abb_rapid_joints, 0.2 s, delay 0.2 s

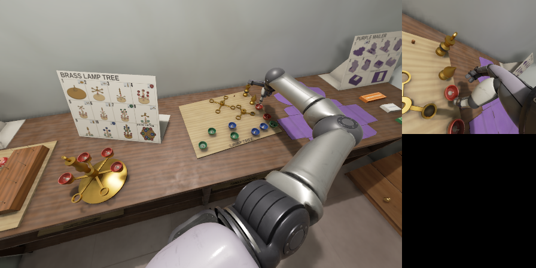R joints 145 86 30 73 -116 -63 57, 441 -621 86, 0 0 -100, 45 -89 0, 50, tips 13 7 105, 20 71 106, 5 70 106, -8 34 55. Torso joints 694. Base. Head -31 54. Camera 113 -40 557, 51 -30 -81, -51 -86 0
MoveAbsJ [144.6,85.6,30.2,73.1,-115.5,-63.0,56.8], vmax, fine, tool0;
g_MoveTo 50.5;
Set_thumb [12.9,7.4,104.7];
Set_index [20.3,70.8,105.8];
Set_middle [5.4,70.2,105.5];
Set_ring [-8.5,33.6,55.2];
Set_torso [693.8];
Set_base [0.0,0.0,0.0];
Set_head [-30.8,53.9];

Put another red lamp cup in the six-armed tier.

MoveAbsJ [139.1,84.7,26.8,72.9,-114.8,-55.8,61.6], vmax, fine, tool0;
g_MoveTo 40.1;
Set_thumb [12.9,12.7,104.8];
Set_index [20.3,65.1,105.8];
Set_middle [5.4,62.9,105.6];
Set_ring [-8.5,33.6,55.0];
Set_base [0.0,0.1,0.0];
